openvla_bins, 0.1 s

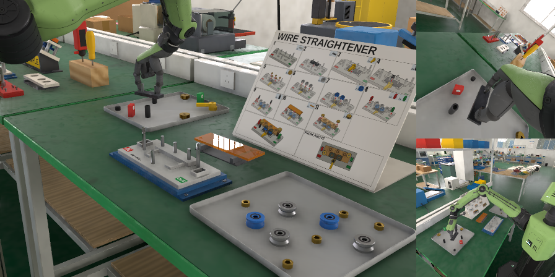R -178 -155 1374, -4 94 34, -84 -21 49, 34, tips 15 13 125, 15 81 126, 6 44 64, -10 42 57. Base. Camera 423, 1 -94 -35

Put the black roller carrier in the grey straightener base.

115 120 121 127 115 124 51 128 128 128 128 128 128 128 129 128 128 129 127 128 128 128
